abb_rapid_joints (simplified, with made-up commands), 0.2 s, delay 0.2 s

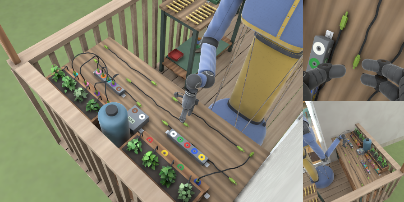R joints 9 10 -30 109 45 -106 148, 666 -99 899, 17 6 -98, -93 -33 -18, 27, tips 0 -26 159, 15 24 160, -15 24 160. Torso joints 943. Base. Camera 1377 342 2195, -41 -41 -81, -70 71 0
MoveAbsJ [9.3,10.0,-30.1,108.8,44.9,-105.9,148.0], v10, fine, tool0;
g_MoveTo 27.5;
Set_thumb [0.0,-25.6,158.8];
Set_index [15.2,24.3,159.8];
Set_middle [-15.2,24.4,160.5];
Set_torso [942.6];
Set_base [0.0,0.0,0.0];

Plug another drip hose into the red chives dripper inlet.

MoveAbsJ [10.0,9.6,-30.2,104.7,46.8,-107.0,152.5], v100, fine, tool0;
g_MoveTo 27.3;
Set_thumb [0.0,-25.5,158.8];
Set_index [15.2,24.2,159.9];
Set_middle [-15.2,24.3,160.5];
Set_base [-0.1,0.0,0.0];
